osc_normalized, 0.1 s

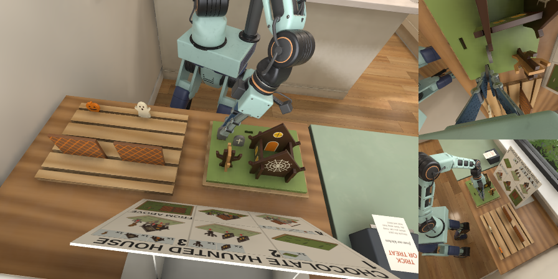R 387 241 60, 11 -30 -95, 93 36 -1, 7. Camera 772 340 545, -54 -21 -81, -45 89 7

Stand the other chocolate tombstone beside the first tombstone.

[0.003, 0.004, -0.003, 0.000, 0.000, 0.000, 1.00]
